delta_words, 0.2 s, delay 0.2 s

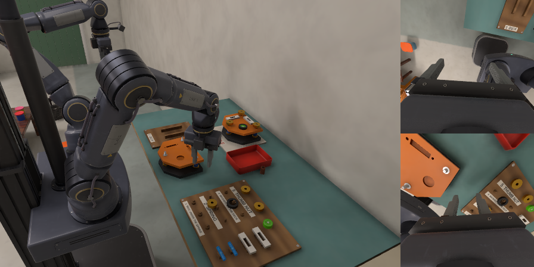R 18 572 717, 0 100 0, 94 0 -33, 41. L -398 387 1140, 0 100 0, 49 0 -87, 110. Base. Camera 663, 1 54 84, 100 -2 0

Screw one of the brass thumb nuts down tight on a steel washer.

R right 14 down 13 near 49 ccw 17 B500500500
